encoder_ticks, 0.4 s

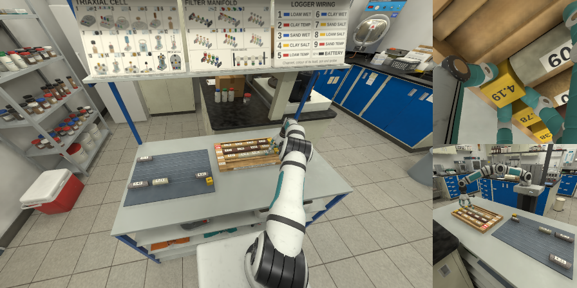R joints 34 68 44 4 63 -34, 690 -411 904, 9 0 -100, 100 -3 9, 36, tips 0 -25 147, 89 -29 145, 15 21 146, -16 21 146, -95 -31 143. Torso joints 711. Base. Camera 25 169 1664, 72 -14 -68, -18 -98 0
2437,2824,2550,2088,2769,1660,36,0,-25,147,89,-29,145,15,21,146,-16,21,146,-95,-31,143,711,0,0,2048

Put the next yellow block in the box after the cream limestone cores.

2430,2856,2491,2067,2815,1677,21,0,-16,143,89,-28,145,14,14,144,-14,14,144,-100,-33,139,711,0,0,2048
